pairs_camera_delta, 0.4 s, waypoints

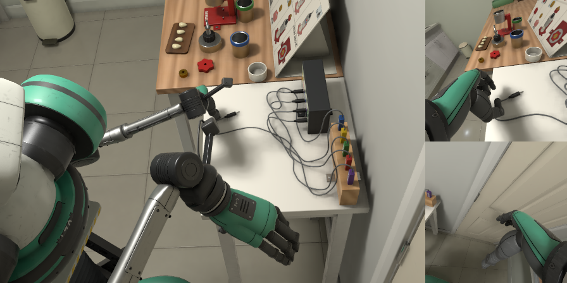R 75 158 836, 11 59 80, 96 15 -25, 96, tips 15 -12 123, 21 106 124, 4 106 125, -13 107 122, -28 104 102. L 7 -94 1455, 42 43 80, 36 73 -59, 13, tips 17 -28 106, 17 -67 108, 6 -44 74, -10 -40 66, -21 -39 59. Base. Camera 2025, -12 -59 -80

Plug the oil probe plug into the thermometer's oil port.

R: position x=+0 y=+0 z=+0 | L: position x=+42 y=+15 z=+45 rotation rx=-1.7 ry=-3.6 rz=+2.9 grip=+1 thumb thumb_x=+0 thumb_y=+0 thumb_z=+0 index index_x=+0 index_y=+0 index_z=+0 middle middle_x=+0 middle_y=+0 middle_z=-1 ring ring_x=+0 ring_y=+0 ring_z=+0 little little_x=+0 little_y=+0 little_z=+0 | base forward=+0 left=+0 turn_left=+0.0
